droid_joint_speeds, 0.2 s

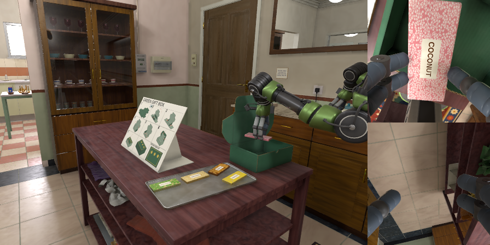R joints 0 -11 134 -31 -100 -96, 436 -251 200, 35 17 -92, -6 98 16, 60, tips 0 -39 145, 12 38 147, -12 38 146. L joints 10 5 108 40 -103 111, 500 223 145, 0 1 -100, 31 -95 -1, 40, tips 0 29 145, 12 -29 146, -12 -29 147. Torso joints 694. Base. Camera -120 1032 431, 82 -53 -24, -54 -84 1

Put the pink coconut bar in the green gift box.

[0.00, 0.00, 0.00, 0.00, 0.00, 0.00, 0.52, 0.000, 0.000, 0.000, 0.000, 0.000, 0.000, 0.000, 0.000, 0.000, -0.51, 0.15, -0.40, 0.01, 0.03, -0.37, 0.80, 0.000, 0.000, 0.000, 0.000, 0.000, 0.000, 0.000, 0.000, 0.000, 0.000, 0.000, 0.000, 0.00]
